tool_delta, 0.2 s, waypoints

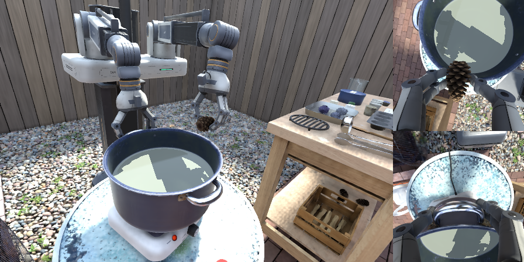R -167 315 575, 10 99 -10, 74 0 67, 78, tips 0 -50 145, 12 40 147, -12 51 147. L 51 237 542, -10 96 -27, -80 9 59, 35, tips 0 26 145, 12 -28 147, -12 -25 146. Camera 1239, 4 44 90, 100 -9 0

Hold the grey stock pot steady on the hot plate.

R499500500500500499485t500514500i500489499m500489501 L541527517498498498485t500491498i500508498m500505499
